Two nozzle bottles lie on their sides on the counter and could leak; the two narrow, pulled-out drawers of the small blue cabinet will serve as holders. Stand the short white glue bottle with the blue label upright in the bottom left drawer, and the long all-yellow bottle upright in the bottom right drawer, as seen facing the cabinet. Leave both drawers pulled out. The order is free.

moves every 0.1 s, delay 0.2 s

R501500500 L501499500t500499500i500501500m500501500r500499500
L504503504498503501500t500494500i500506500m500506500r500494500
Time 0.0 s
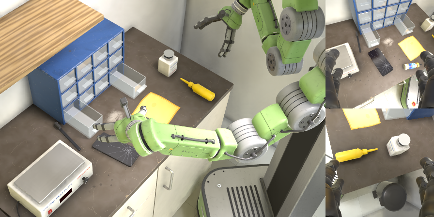C550 R566802593447583481441480578126t518426647i518574647m482574647r482426647e617765532 L489774467472567568590493544126t518574647i518426647m482426647r482574647e575760446

L509509509494507502500t500488500i500512500m500512500r500488500
L515517517490512503500t500489500i500512500m500512500r500488500
L520524523486517505500t500491500i500511500m500511500r500489500
L524529528483520506500t500494500i500511500m500511500r500489500
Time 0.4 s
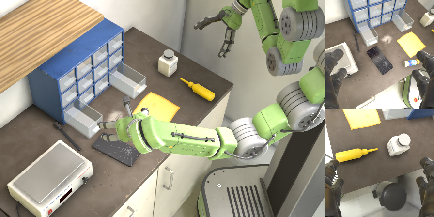C550 R566802593447583481441480578126t518426647i518574647m482574647r482426647e617765532 L491777470475571566593497538114t518565647i518435647m482435647r482565647e575761447

L526531530481522506500t500495500i500511500m500511500r500489500
L527532531480523506500t500495500i500511500m500511500r500489500
L528532530481523505500t500493500i500511500m500511500r500489500
L528533530481523505500t500492500i500511500m500511500r500489500
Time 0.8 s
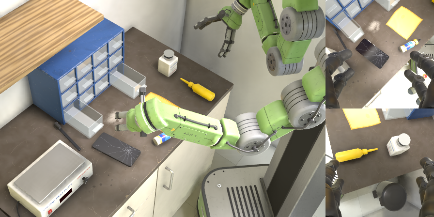C550 R566802593447583481441480578126t518426647i518574647m482574647r482426647e617765532 L499788480485582555599509513094t518557647i518447647m482447647r482553647e580765455

L528533531481523506500t500491500i500511500m500511500r500489500
L528533531481523506500t500491500i500505500m500505500r500495500
L528533531480523506500t500491500i500505500m500505500r500495500
L528532531481523506500t500492500
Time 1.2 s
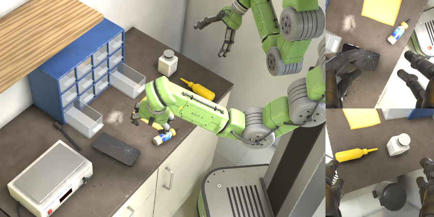C550 R566802593447583481441480578126t518426647i518574647m482574647r482426647e617765532 L512804493493595530594516471069t518546647i518462647m482462647r482538647e587770464

L528533531481523506500t500496500
R501499500 L527532529482522506500t500499500
L526530527483521506500t500496499i500507499m500507499r500493499
L523526522486517505500t500497500i500500499m500500499r500500499
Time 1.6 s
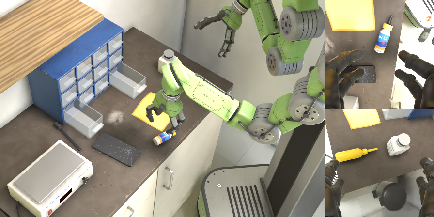C550 R566802593447583481441480578126t518426647i518574647m482574647r482426647e617765532 L523819506491600505578510438057t518538647i518465647m482465647r482535647e596774472

L517519516490513504500t500498500i500499500m500499500r500501500
L510511510494508503500
L505504504
hold
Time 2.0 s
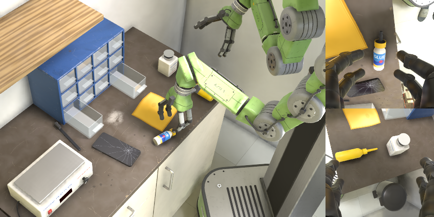C550 R566802593447583481441480578126t518426647i518574647m482574647r482426647e617765532 L531828514484598488561500421053t518535647i518466646m482466646r482534646e602776476

hold
L501500499500500500500
hold
L501501499t500496500i500503500m500503500r500497500
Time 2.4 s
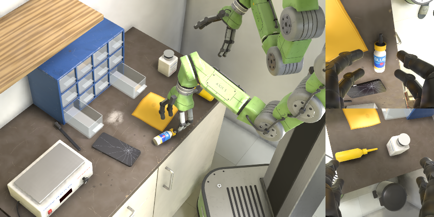C550 R566802593447583481441480578126t518426647i518574647m482574647r482426647e617765532 L531829515483598488560500420054t518535647i518465647m482465647r482535647e603776477

L499508499t500496499i500505499m500505499r500495499
L498516498t500487497i500519496m500519496r500481496
L497522496t500498500i500503500m500503500r500497500
L496524495t500490498i500513497m500513497r500487497
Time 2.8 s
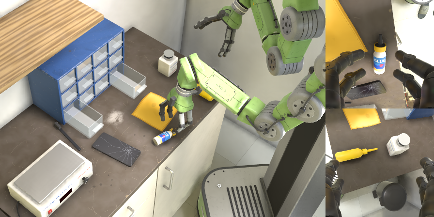C550 R566802593447583481441480578126t518426647i518574647m482574647r482426647e617765532 L531832515484598487560500420046t518531646i518469646m482469646r482531646e603776477

L496522496t500504502i500493502m500493502r500507502
L498516497t500504501
L500511498
L500507499
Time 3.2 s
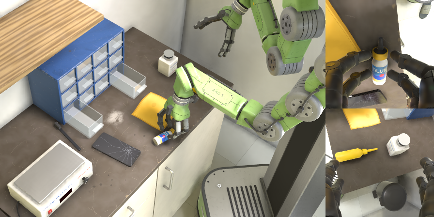C550 R566802593447583481441480578126t518426647i518574647m482574647r482426647e617765532 L529841513484598487560500420034t518526646i518476645m482476645r482524645e602776476

hold
hold
Li500501500m500501500r500499500
Lt500495500i500505500m500505500r500495500
